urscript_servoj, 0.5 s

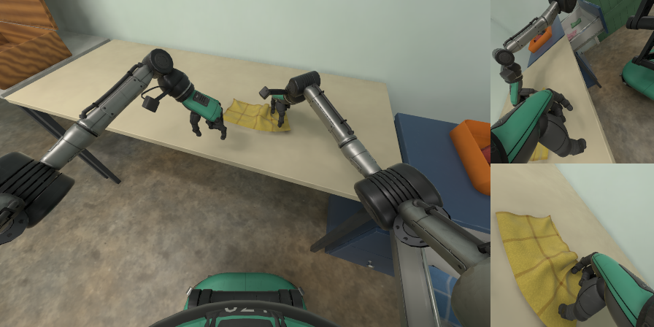R joints 58 11 -33 60 25 -63 12, 699 -119 795, 0 1 -100, 98 20 1, 42, tips 14 7 124, 15 86 125, 7 43 74, -10 40 66, -22 39 59. L joints 64 31 -48 79 86 -86 -64, 546 107 853, 5 5 -100, 14 99 6, 39, tips 15 -10 124, 15 -85 125, 6 -44 74, -10 -40 67, -21 -39 60. Torso joints 215. Base. Head 0 45. Camera 147 0 1254, 59 0 -81, 0 -100 0
servoj([1.0094, 0.1976, -0.5741, 1.0555, 0.4333, -1.0994, 0.2016]) # right
rq_move(143) # right
set_thumb([0.014, 0.007, 0.124]) # right
set_index([0.015, 0.086, 0.125]) # right
set_middle([0.007, 0.043, 0.074]) # right
set_ring([-0.010, 0.040, 0.066]) # right
set_little([-0.022, 0.039, 0.059]) # right
servoj([1.1202, 0.5433, -0.8430, 1.3759, 1.4958, -1.5017, -1.1178]) # left
rq_move(150) # left
set_thumb([0.015, -0.010, 0.124]) # left
set_index([0.015, -0.085, 0.125]) # left
set_middle([0.006, -0.044, 0.074]) # left
set_ring([-0.010, -0.040, 0.067]) # left
set_little([-0.021, -0.039, 0.060]) # left
set_torso([0.215])
set_base([0.000, 0.000, 0.0000])
set_head([0.0013, 0.7862])

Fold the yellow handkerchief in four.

servoj([1.0015, 0.2068, -0.5767, 1.0515, 0.5891, -1.0749, -0.0390]) # right
rq_move(134) # right
set_thumb([0.018, 0.004, 0.124]) # right
set_little([-0.021, 0.039, 0.059]) # right
servoj([1.1220, 0.5413, -0.8434, 1.3715, 1.4958, -1.5024, -1.1195]) # left
set_index([0.015, -0.084, 0.125]) # left
set_ring([-0.011, -0.040, 0.066]) # left
set_little([-0.022, -0.038, 0.060]) # left
